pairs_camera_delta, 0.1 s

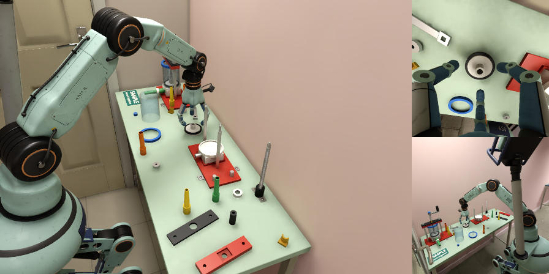R -53 -72 1217, -3 80 60, 11 60 -79, 75, tips 0 -52 147, 37 21 147, -36 21 147. Base. Camera 741, 3 -80 -60

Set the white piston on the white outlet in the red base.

position x=+0 y=+1 z=+1 grip=-19 thumb thumb_x=+0 thumb_y=+9 thumb_z=+0 index index_x=-11 index_y=-6 index_z=+0 middle middle_x=+11 middle_y=-6 middle_z=+0 | base forward=+0 left=+0 turn_left=+0.0
